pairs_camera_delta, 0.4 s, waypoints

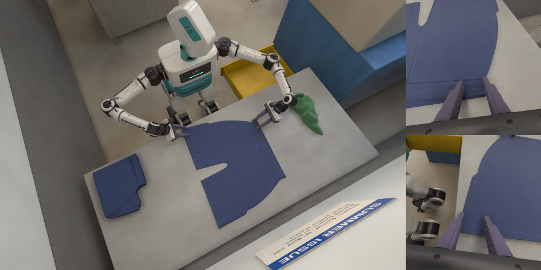R -107 -23 1425, 62 4 78, 35 88 -32, 44. L 338 -71 1431, -58 47 66, -35 -88 32, 44. Base. Camera 2154, -2 -33 -94

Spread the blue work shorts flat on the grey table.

R: position x=+0 y=+1 z=+2 | L: position x=+0 y=+1 z=+2 | base forward=+0 left=+0 turn_left=+0.0
